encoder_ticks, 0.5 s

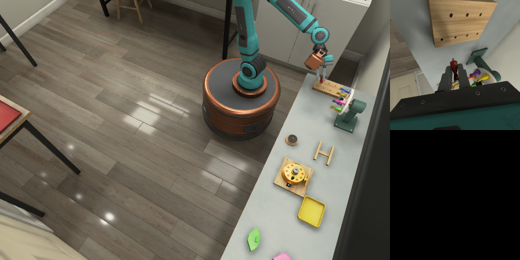R joints 15 -24 134 -39 40 87, 472 -206 893, 42 -53 -73, 91 29 31, 15. Base. Camera 330 -1342 1952, -26 46 -85, 89 45 -3
2221,1773,3573,1607,2507,3036,15,0,0,2048

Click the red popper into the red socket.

2421,1806,3475,2001,2433,3246,0,0,0,2048
